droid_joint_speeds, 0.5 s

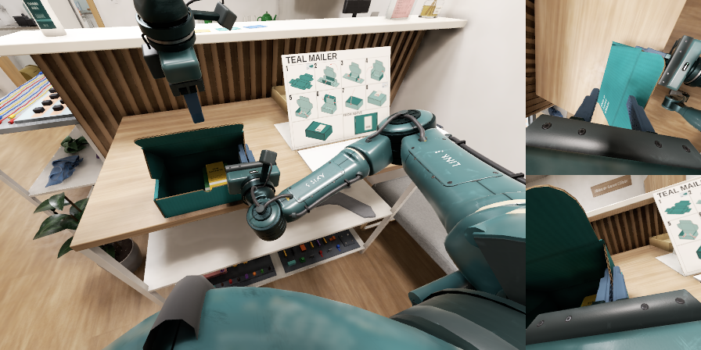R joints 82 32 -114 126 -21 -102 110, 500 -102 942, 100 -4 4, -4 -100 -4, 2. L joints 123 11 -99 83 104 -83 -16, 499 -12 1071, 34 -4 -94, -94 -6 -33, 50. Torso joints 306. Base. Head -18 44. Camera 107 -26 1238, 68 -22 -69, -31 -95 0

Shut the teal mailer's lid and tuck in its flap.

[0.00, 0.00, 0.00, 0.00, 0.00, 0.00, 0.00, 1.00, 0.00, -0.08, -0.01, -0.04, -0.03, -0.03, -0.05, 0.55, 0.000, 0.000, 0.000, 0.000, 0.00, 0.00]
